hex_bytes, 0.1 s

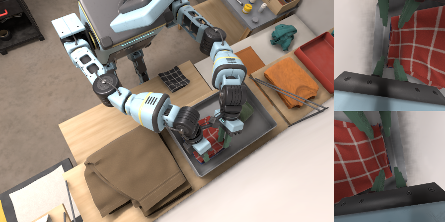R 223 814 134, 45 81 -39, 44 -57 -69, 26. L 306 812 189, 6 81 -59, -34 57 75, 26. Base. Camera 1988, 10 93 35, 99 -10 0

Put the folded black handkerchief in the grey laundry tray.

7F781E8127C680F7E1C2D7F57E2815818806805C42800800800
